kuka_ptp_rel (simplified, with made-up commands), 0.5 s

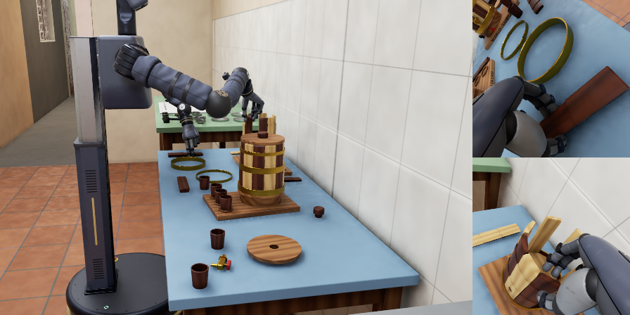R joints 64 25 -67 100 53 -68 39, 547 23 226, -8 15 -98, 84 54 2, 27, tips 15 26 125, 24 67 125, 6 68 126, -10 40 66, -21 40 59. L joints 41 77 -90 117 92 -25 -71, 311 256 16, 15 1 -99, -3 100 1, 33, tips 15 -23 124, 24 -71 125, 6 -71 125, -10 -40 58, -21 -40 52. Torso joints 732. Base. Camera 117 -1744 559, 20 94 -27, 98 -20 2

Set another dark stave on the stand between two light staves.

R: PTP_REL {A1 4.97, A2 -0.69, A3 2.13, A4 -0.55, A5 9.68, A6 -1.41, A7 -8.68}
R: GRIP(26.6)
R: SET_little({little_x -0.4, little_y -1.0, little_z 0.8})
L: PTP_REL {A1 1.45, A2 3.03, A3 1.87, A4 3.81, A5 2.22, A6 -2.11, A7 -0.78}
L: GRIP(17.6)
L: SET_ring({ring_x -0.9, ring_y -0.7, ring_z -0.7})
L: SET_little({little_x -0.5, little_y -1.2, little_z -1.0})
